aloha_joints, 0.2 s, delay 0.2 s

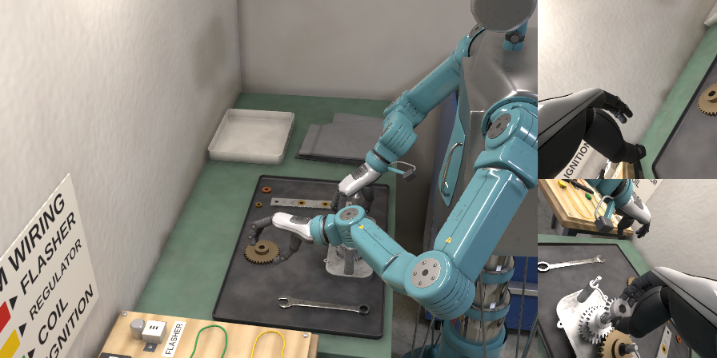R joints 41 15 -76 120 8 -92 61, 342 33 136, 0 2 -100, 93 37 1, 26, tips 15 25 124, 24 66 126, 6 66 125. L joints 39 51 -70 113 -22 -52 73, 523 210 154, 57 9 -82, -80 28 -53, 52, tips 15 -13 124, 24 -80 125, 7 -80 125. Torso joints 393. Base. Camera 291 1300 1089, 17 -82 -56, -98 -18 -3
[0.676, 0.890, -1.214, 1.973, -0.391, -0.914, 1.267, 0.54, 0.015, -0.013, 0.124, 0.024, -0.080, 0.125, 0.007, -0.080, 0.125, 0.712, 0.270, -1.331, 2.094, 0.147, -1.597, 1.071, 0.27, 0.015, 0.025, 0.124, 0.024, 0.066, 0.126, 0.006, 0.066, 0.125, 0.393, 0.000, 0.000, 0.000]

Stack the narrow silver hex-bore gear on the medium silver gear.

[0.675, 0.890, -1.214, 1.973, -0.392, -0.913, 1.268, 0.54, 0.015, -0.014, 0.125, 0.024, -0.080, 0.125, 0.007, -0.080, 0.125, 0.684, 0.279, -1.350, 2.051, 0.110, -1.541, 1.078, 0.11, 0.017, 0.047, 0.117, 0.022, 0.054, 0.121, 0.006, 0.057, 0.122, 0.393, 0.000, 0.000, 0.000]
